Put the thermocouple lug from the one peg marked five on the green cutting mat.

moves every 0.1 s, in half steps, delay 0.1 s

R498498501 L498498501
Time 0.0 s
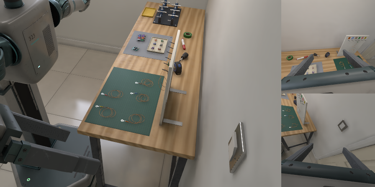C543 R478593313572567520557460428128e376613299 L511618582573551455463473411128e412652625

B497502500
B491509500
B482518500
B472526500
B464533501
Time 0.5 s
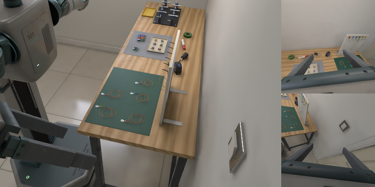C543 R474593320572567520557461428128e370613307 L506618589573551455464474411128e407652632

B458540501
B454544501
B452545501
B452544501
B455543500
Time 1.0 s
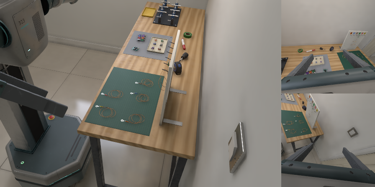C543 R455593348572567520557460428128e352613333 L486618617574551455464473411128e387652659

B458540500
B464534501
B471527501
R499502494 B480519501
B490510500
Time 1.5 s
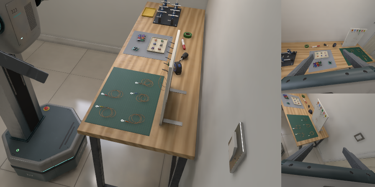C543 R441592369572567520557460429128e339613353 L472618638574550455464473411128e373652679

hold
hold
hold
hold
hold
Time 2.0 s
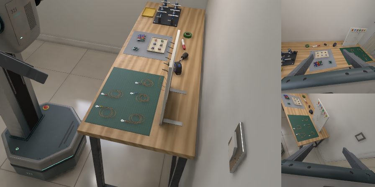C543 R441593368572567521557461428128e338613354 L472618637574551455464473411128e373652680

R505502518500502500500
R521514532502504499494
R541528555502508499500
R553536574504512498491
R564542590505516497500
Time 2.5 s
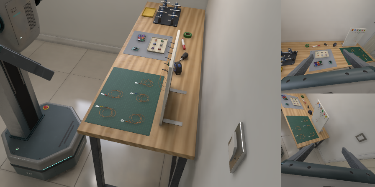C543 R446596376573566518554461426113e341614354 L472618638574551455464473411128e373652680

R570546601504518495490
R574548603506520494500
R576548604506522494490
R575548603509524495500
R575548603508526494491
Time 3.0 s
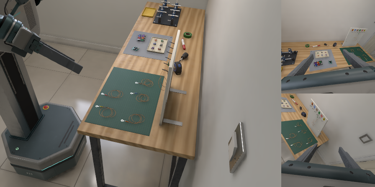C543 R463607397577564509541463417093e358619355 L472618638574551455464473411128e373652680

R577548602508528494500
R577550602508528494490
R576548600508530494500
R576550600508530494491
R578548599508530494500
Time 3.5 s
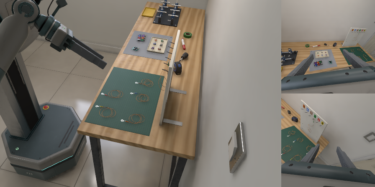C543 R479618418580560496521466408065e387626363 L472618638574551455464473411128e373652680

R577550597508530494490 L497498499
R579550596508530494500e632524590
R579552596509528495491e613500584
R579550596509528495500e602474579
R580550593508526494490e591454576
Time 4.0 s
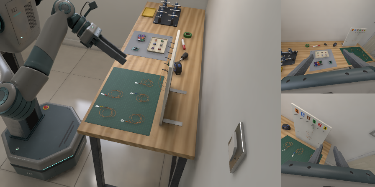C543 R497629438579558482499472404046e414629381 L472618638574551455464473411128e373651680

R580552591506524494500e585444579
R583554587506522494500e580442586
R587554585506520494500e577448593 Le500496500
R588556580507518496500e573466597
R587554569505514497500e563490591
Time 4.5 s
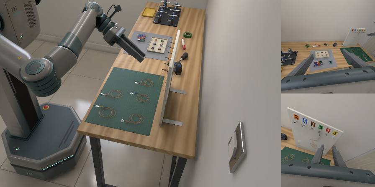C543 R515641457578556471482476405036e431618400 L472618638574551455464473411128e373652679

R585548557504510498497
R571540535502506499497
R554530516502502499500
R530516502
hold
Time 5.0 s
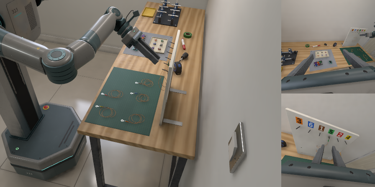C543 R530649466576556468477478405033e439620412 L472618638574551455464473411128e373652680

R503500496
R499498498
hold
hold
hold
hold
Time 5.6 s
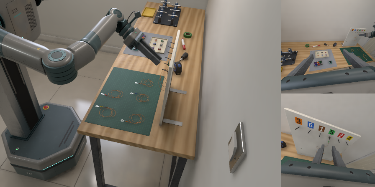C543 R530649465577556469477478405033e438620412 L472618638574551455464473411128e373652680

R495496496
hold
R495496496
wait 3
R512502493500500500497
R527506490502500499493
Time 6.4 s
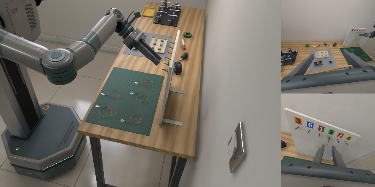C543 R530649465577556469477478405033e438620412 L472618638574551455464473411128e373652680

R541510487
R545510487502498499496
R539508488
R531506490
hold
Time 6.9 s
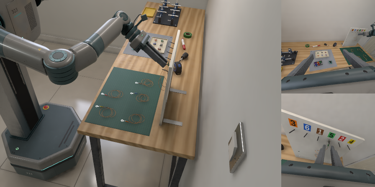C543 R539651463577556469478479405022e439621413 L472618638574551455464473411128e373652680

R506500494
hold
R498498496500500500478
hold
hold
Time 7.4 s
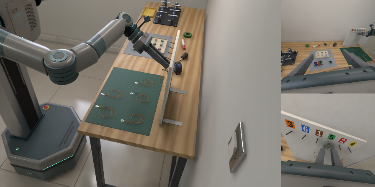C543 R540651462577556470478479405004e439622414 L472618638574551455464473411128e373652680

R497498499
hold
R489494501
R481492503
R474488503
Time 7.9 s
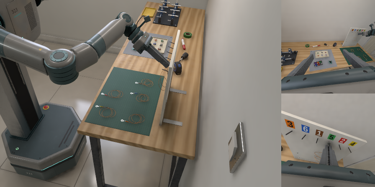C543 R540651462577556470478479405003e439622413 L472618638574551455464473411128e373652680

R469488505
R466488505
R464488508
R463488506
R464490505
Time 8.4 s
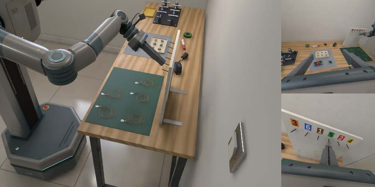C543 R534649464577556470478479405003e438621411 L472618638574551455464473411128e373652680

R474492503
hold
hold
R496498497
hold
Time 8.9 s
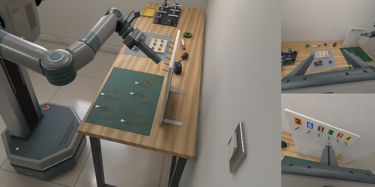C543 R530648465577556470478479405003e438621411 L472618638574551455464473411128e373652680

hold
hold
R497498499
hold
hold
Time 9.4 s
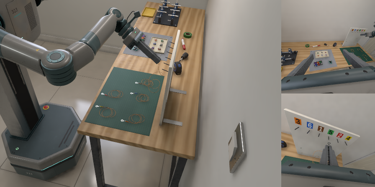C543 R530648465577556470478479405003e438621411 L472618638574551455464473411128e373652680

hold
hold
hold
hold
hold
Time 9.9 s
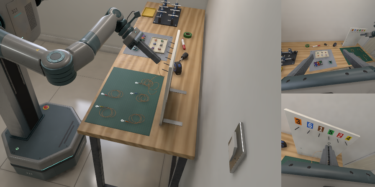C543 R530648465577556470478479405003e438621411 L472618638574551455464473411128e373652680

hold
hold
hold
hold
hold
